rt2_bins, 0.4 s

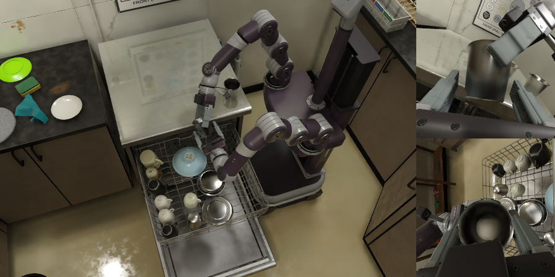R 510 11 946, 41 65 -64, 15 -74 -66, 73. L 499 32 917, 8 -100 0, -96 -7 25, 82. Base. Camera 753 857 2241, -16 -50 -85, -95 31 0

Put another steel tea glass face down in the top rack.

0 128 128 128 128 128 128 83 128 128 128 130 129 128 141 128 128 128
